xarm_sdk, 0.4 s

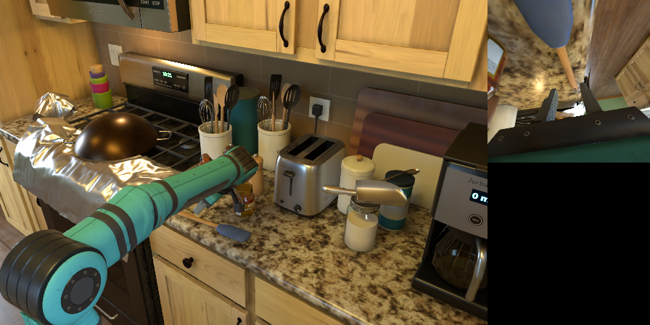R 608 219 63, -7 60 -80, -99 -12 0, 42. Camera -76 -499 752, 68 55 -48, 62 -79 -2
arm.set_servo_cartesian([608.0, 218.7, 62.6, -179.8, 37.2, -83.2])
arm.set_gripper_position(323)

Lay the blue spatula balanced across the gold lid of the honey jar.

arm.set_servo_cartesian([602.1, 231.0, 44.3, -180.1, 37.4, -82.3])
